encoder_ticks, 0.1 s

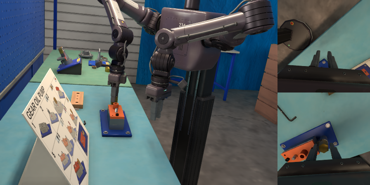R joints 117 17 -130 114 -52 12 -130, 405 -73 934, 0 0 -100, -75 -66 0, 38. L joints 118 48 -127 118 -68 8 -100, 421 218 962, 0 0 -100, 97 26 0, 22. Torso joints 763. Base. Camera 1094 874 1343, -63 -72 -30, -77 63 11
3384,2244,567,3347,1460,2181,573,38,3386,2596,600,3388,1280,2144,915,22,763,0,0,2048

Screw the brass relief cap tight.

3384,2244,567,3347,1460,2181,576,24,3386,2596,600,3388,1280,2144,915,22,763,0,0,2048
